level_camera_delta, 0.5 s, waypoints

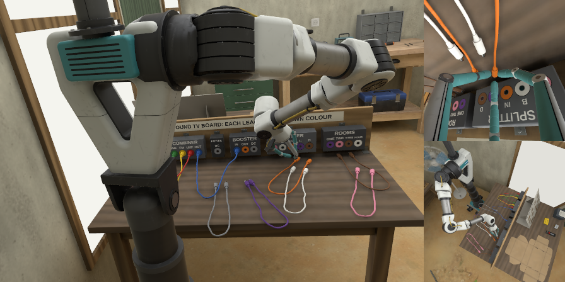R 258 571 1101, 40 82 42, -35 -29 89, 16, tips 0 -14 199, 13 7 199, -12 7 199. Base. Camera 616, -5 40 92, 99 11 0

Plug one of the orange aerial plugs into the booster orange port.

R500532500500500500490t500506500i496498500m504498500 B500500500
